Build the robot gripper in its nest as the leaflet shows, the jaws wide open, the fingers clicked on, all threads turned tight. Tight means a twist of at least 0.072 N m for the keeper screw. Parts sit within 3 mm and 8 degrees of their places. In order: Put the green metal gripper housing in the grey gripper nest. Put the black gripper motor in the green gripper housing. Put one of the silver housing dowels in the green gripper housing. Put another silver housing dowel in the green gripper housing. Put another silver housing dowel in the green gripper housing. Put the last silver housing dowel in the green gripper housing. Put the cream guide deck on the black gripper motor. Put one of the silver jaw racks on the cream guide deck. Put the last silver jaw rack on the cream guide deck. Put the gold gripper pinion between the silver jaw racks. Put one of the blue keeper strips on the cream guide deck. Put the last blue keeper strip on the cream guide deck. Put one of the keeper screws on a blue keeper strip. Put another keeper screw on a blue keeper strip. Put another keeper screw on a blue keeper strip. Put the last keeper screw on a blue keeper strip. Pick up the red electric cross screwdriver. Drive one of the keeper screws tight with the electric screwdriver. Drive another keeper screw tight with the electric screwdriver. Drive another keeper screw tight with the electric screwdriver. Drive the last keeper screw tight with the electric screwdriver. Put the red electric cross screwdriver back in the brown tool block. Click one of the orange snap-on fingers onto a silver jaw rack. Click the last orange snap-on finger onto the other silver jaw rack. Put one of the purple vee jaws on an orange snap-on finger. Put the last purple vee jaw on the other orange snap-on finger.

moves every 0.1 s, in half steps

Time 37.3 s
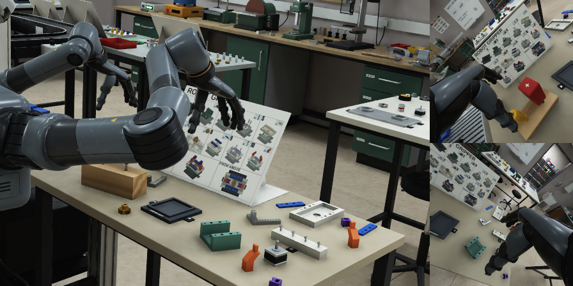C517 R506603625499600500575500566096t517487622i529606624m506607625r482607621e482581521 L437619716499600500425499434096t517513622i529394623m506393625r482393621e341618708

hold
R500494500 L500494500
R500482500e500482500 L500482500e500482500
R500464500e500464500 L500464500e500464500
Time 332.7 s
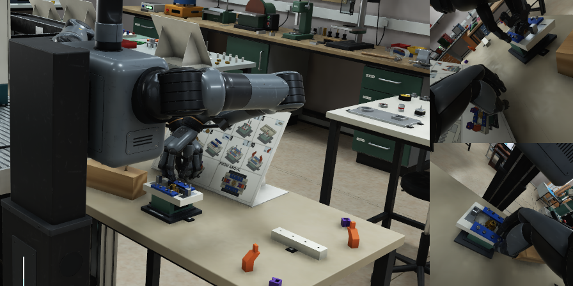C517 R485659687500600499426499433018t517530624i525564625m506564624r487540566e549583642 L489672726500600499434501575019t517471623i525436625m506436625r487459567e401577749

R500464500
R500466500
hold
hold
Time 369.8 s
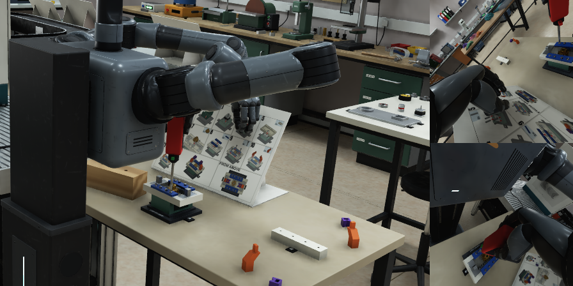C517 R482618663498600497404499529035t509519623i525568624m506572624r486543556e558557591 L529631725500600499455501589019t517471623i525436625m506436625r487459567e435571744

hold
hold
Rt517543484i499484495
hold
R500510502
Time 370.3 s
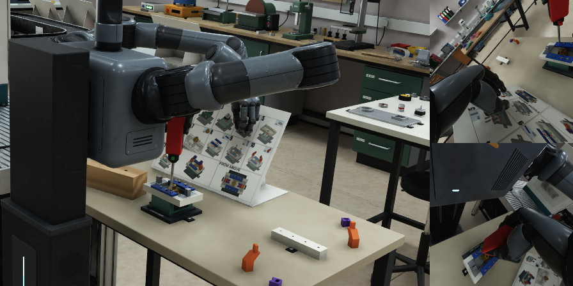C517 R482618664498600497404499528036t510519623i525568624m506572624r486543556e558557592 L529631725500600499455501589019t517471623i525436625m506436625r487459567e435571744

hold
Rt518543484
hold
hold
Rt519543484i499483495
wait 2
R500512500
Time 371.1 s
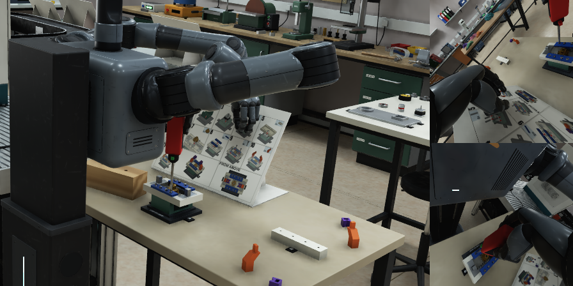C517 R482618664499600498404499527036t512518623i525568624m506572624r486543556e558557592 L529631725500600499455501589019t517471623i525436625m506436625r487459567e435571744

Rt519544483m499479492
hold
hold
Rt520544483m499479492
R502512500
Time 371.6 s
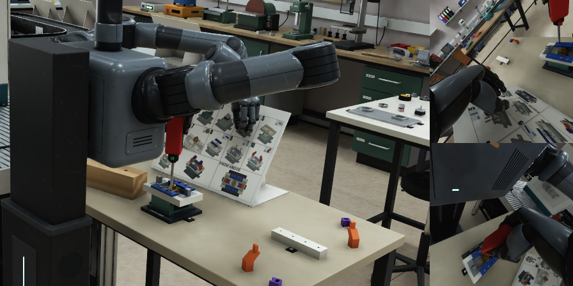C517 R482618664499600498404500527036t513518623i526569624m506572624r486543556e558557592 L529631725500600499455501589019t517471623i525436625m506436625r487459567e435571744

hold
hold
R502506500
R502500500498506500500
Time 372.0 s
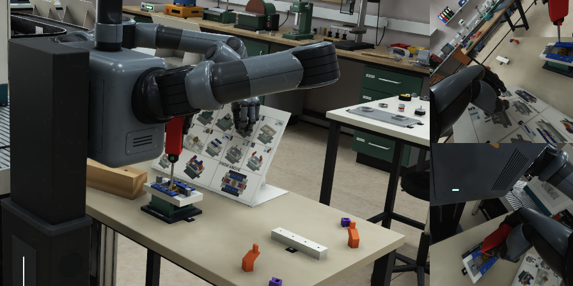C517 R482618664499600498404500527036t515518624i526569624m506572624r486543556e558557592 L529631725500600499455501589019t517471623i525436625m506436625r487459567e435571744

R500498500498498500500
R500496498500490500500
R500496498500488502500
R500494498500490502500
